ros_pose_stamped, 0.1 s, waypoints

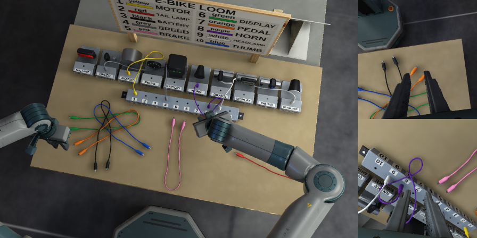R 661 -94 954, 33 19 -92, -53 85 -1, 28. L 446 399 1031, -17 0 -99, 0 100 0, 28. Base. Camera 340 -67 2308, 22 5 -98, 19 -98 -1
right_pose: {position: {x: 0.6608, y: -0.0942, z: 0.9541}, orientation: {x: -0.274, y: 0.942, z: 0.048, w: 0.190}}
right_gripper: {position: 0.0275}
left_pose: {position: {x: 0.4463, y: 0.3990, z: 1.0308}, orientation: {x: 0.001, y: -0.996, z: 0.002, w: 0.086}}
left_gripper: {position: 0.0275}
base: {forward: 0.0000, left: 0.0000, turn_left: 0.000}

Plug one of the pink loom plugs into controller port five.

right_pose: {position: {x: 0.6421, y: -0.0755, z: 0.9595}, orientation: {x: -0.513, y: 0.855, z: 0.036, w: 0.064}}
left_pose: {position: {x: 0.4459, y: 0.3992, z: 1.0312}, orientation: {x: 0.000, y: -0.996, z: 0.001, w: 0.084}}
base: {forward: 0.0002, left: 0.0008, turn_left: 0.000}
